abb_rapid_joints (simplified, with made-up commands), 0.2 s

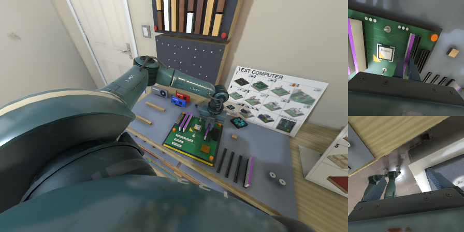R joints 109 83 -103 118 -85 94 -145, 362 -380 216, 0 0 -100, 0 -100 0, 110. L joints 87 42 -105 90 -93 72 -110, 497 219 69, 0 0 -100, 36 -93 0, 13. Torso joints 434. Base. Head 46 44. Camera 86 59 545, 50 51 -70, 72 -69 0
T_ROB_R: MoveAbsJ [109.0,83.2,-103.3,118.0,-85.4,93.8,-145.3], v10, fine, tool0;
T_ROB_R: g_MoveTo 110.0;
T_ROB_L: MoveAbsJ [86.6,41.6,-105.5,89.8,-92.6,72.3,-110.1], v10, fine, tool0;
T_ROB_L: g_MoveTo 12.6;
Set_torso [433.8];
Set_base [0.0,0.0,0.0];
Set_head [46.1,44.4];

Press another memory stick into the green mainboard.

T_ROB_L: MoveAbsJ [87.9,42.1,-104.9,90.6,-91.9,73.7,-110.0], v80, fine, tool0;
Set_head [46.0,44.4];
